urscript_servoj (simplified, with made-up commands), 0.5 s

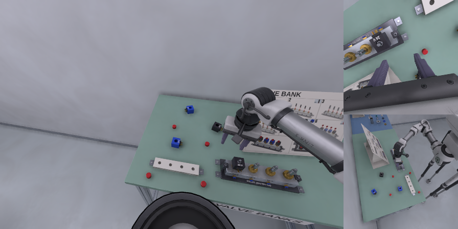R joints 89 99 -85 126 -80 88 49, 589 -165 135, 0 0 -100, 21 98 0, 60. Torso joints 671. Base. Camera 249 15 614, 68 13 -72, 19 -98 0
servoj([1.5572, 1.7347, -1.4900, 2.1983, -1.3911, 1.5380, 0.8529])
rq_move(115)
set_torso([0.671])
set_base([0.000, 0.000, 0.0000])

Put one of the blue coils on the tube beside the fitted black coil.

servoj([1.1050, 1.7371, -1.6037, 1.8808, -1.4184, 1.4901, 1.4391])
